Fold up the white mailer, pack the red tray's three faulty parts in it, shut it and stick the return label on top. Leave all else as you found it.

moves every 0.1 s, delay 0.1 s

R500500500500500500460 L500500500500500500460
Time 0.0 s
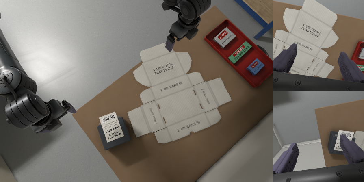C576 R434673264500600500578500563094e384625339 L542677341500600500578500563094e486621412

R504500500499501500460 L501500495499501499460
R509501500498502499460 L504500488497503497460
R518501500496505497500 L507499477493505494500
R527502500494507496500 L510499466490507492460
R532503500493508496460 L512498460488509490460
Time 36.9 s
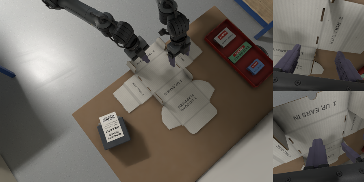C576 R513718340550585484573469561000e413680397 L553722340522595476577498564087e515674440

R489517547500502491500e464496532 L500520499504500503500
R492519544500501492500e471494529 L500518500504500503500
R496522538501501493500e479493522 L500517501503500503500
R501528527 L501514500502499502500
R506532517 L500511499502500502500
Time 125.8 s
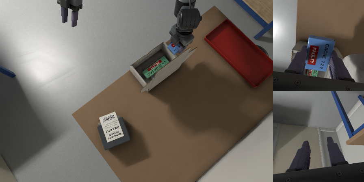C576 R422705378475581447590500457040e399670489 L546711351501600500562499421049e553680440

L460500468
L462501469
L469501475
L478500482
L488499491
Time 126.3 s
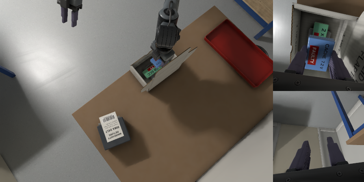C576 R422705378475581447590500457040e399670489 L526712335501600500562499421049e547677422

L496499497
hold
hold
hold
L500507500
L500516500
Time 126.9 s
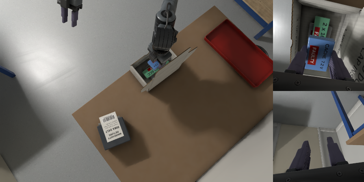C576 R422705378475581447590500457040e399670489 L524712333500600499562499421049e546676419

L500526500
L500532500
L500527501
L500518500
L500510500
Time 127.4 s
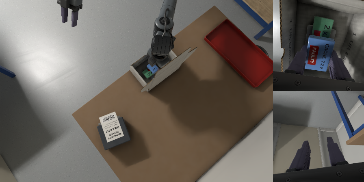C576 R422705378475581447590500457040e399670489 L524725333501600500562500421049e545677421

L500505500
hold
hold
L500500500500500500515
hold
hold
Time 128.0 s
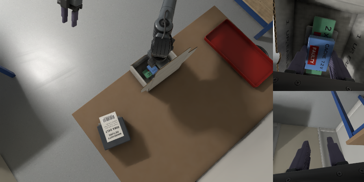C576 R422705378475581447590500457040e399670489 L524728333500600500562500421049e545677422

hold
hold
hold
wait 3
Le495499500
L500498499
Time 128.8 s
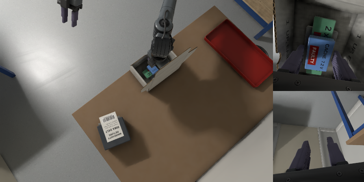C576 R422705378475581447590500457040e399670489 L524728333500600500561499421064e545677422

L501489500
L500479501
L500468501497500501500
L500463501493500502500
L500469502487500503500
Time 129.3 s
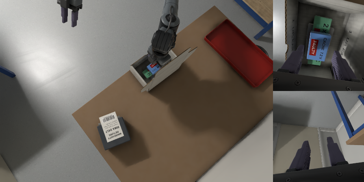C576 R422705378475581447590500457040e399670489 L524717333499600496562497421064e542677422

L500478502482500504500
L501484504478500505500
L499486504477500506500
R501498500499500500500 L493488507480500507500
R502495498498500501500 L484490510484499508500
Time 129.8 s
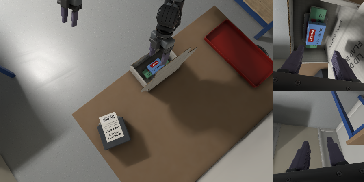C576 R422705378475581447590500457040e399670489 L524706335491591460563475427064e547680440

R503492497497500502500 L472493515490497511500e505500530
R504490497496500502500 L461495519495497514500e491499526
R505488497495500503500 L452497522500497515500e479497524
R505487497494500503500 L449498524502497516500e474495523
R505487496494500503500 L449498524503497516500e477495522
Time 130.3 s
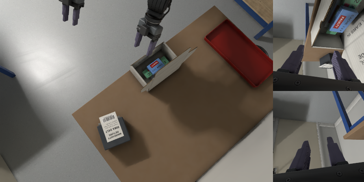C576 R425699377472576441590500457040e391665485 L505702345473582449572482433064e546679456

R505489497495500502500 L456498521503498514500e488496515
R503492498497500501500 L469498515502499510500e499498508
R503495499498499501500 L481499509501499506500e503500503
L491500505e501500501
Le499499501
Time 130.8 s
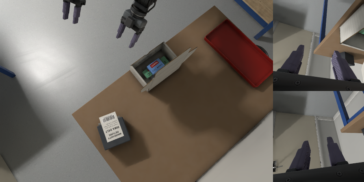C576 R427695376470571436591500457040e382656478 L487702354459577451577499436064e542678462

Le498499500
Le499500500
Le499500499
Le500500499
R499500498 Le500500499
R499499497 Le500500500
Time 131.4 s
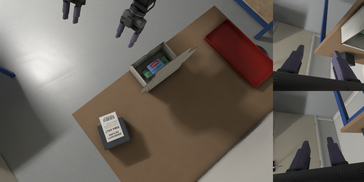C576 R426695376470571436591500458040e382656478 L486702354459577451577499436064e542678463

Le499500500
Le500500500
R500500500 Le500500499
Le500500499
Le500500500
Le500500500
hold
B501498504
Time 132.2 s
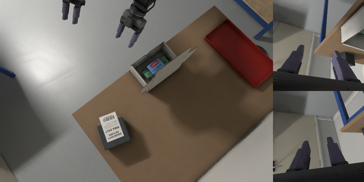C576 R426695375470571436591500458040e382656478 L487702354459577451577499436064e542678463

B503495512
B505492521
B507489530
B509486538
B512484545
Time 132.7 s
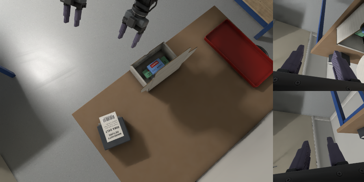C576 R429695371474571434593500463040e379656470 L490702353462577448580499440064e539678465

B514481552
B515478558
B516477564
B518475569
B519474573
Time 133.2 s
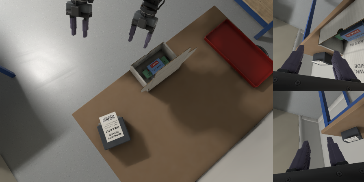C576 R440695356488571430599500483040e371656443 L504702351473577442591500458064e528678471

B520472576
B521472579
B522471581
B522471581
B521471580
